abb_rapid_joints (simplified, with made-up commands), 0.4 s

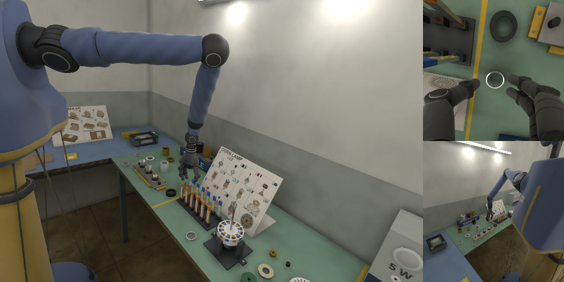R joints 41 102 -96 111 -36 -9 53, 262 -752 59, 0 -1 -100, 74 67 -1, 54, tips 0 -39 177, 15 38 178, -15 38 178. Torso joints 887. Base. Camera -833 -720 730, 93 -12 -36, -9 -99 10
MoveAbsJ [41.3,101.6,-96.0,111.3,-36.1,-9.4,52.6], v10, fine, tool0;
g_MoveTo 54.4;
Set_thumb [0.0,-39.0,176.7];
Set_index [15.2,37.6,178.1];
Set_middle [-15.2,38.1,178.2];
Set_torso [887.0];
Set_base [0.0,0.0,0.0];

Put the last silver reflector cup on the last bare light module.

MoveAbsJ [41.0,100.9,-96.3,110.7,-35.5,-9.5,52.6], v10, fine, tool0;
Set_thumb [0.0,-39.2,176.7];
Set_index [15.2,37.8,178.1];
Set_middle [-15.2,38.5,178.2];
